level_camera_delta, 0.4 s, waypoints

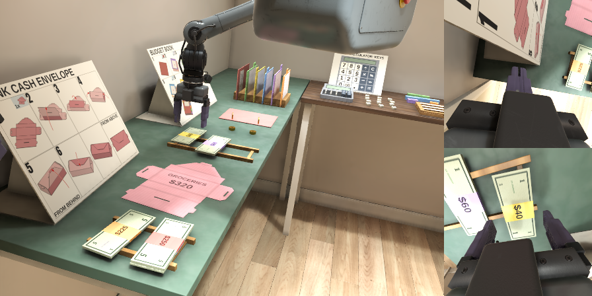R -68 421 1284, 0 100 0, -94 0 34, 86. L -401 324 702, 15 87 48, 96 -2 -27, 2. Base. Camera 489, 3 37 93, 100 -9 0

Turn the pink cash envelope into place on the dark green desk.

R501500499 L505500525499500500504 B500500500
